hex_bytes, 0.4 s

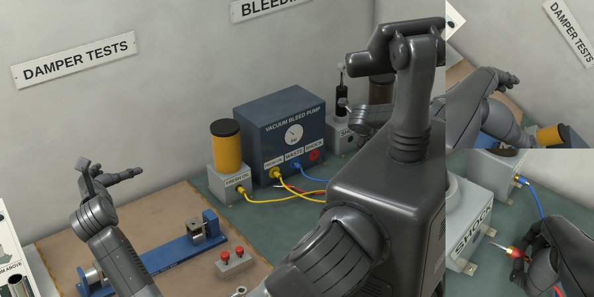R 373 1086 1595, -21 96 21, 85 7 51, 2, tips 17 35 106, 18 58 109, 7 45 62, -10 43 56, -22 42 51. L -298 737 1074, 49 17 86, 87 -21 -45, 96, tips 15 12 123, 21 -106 124, 4 -106 125, -13 -107 122, -28 -104 102. Base. Camera 1124, -5 54 84, 100 8 0

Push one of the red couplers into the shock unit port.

800800800800800800FFF800800800800800800800800800800800800800800800800800800800800800000800800800800800800800800800800800800800800800800800800
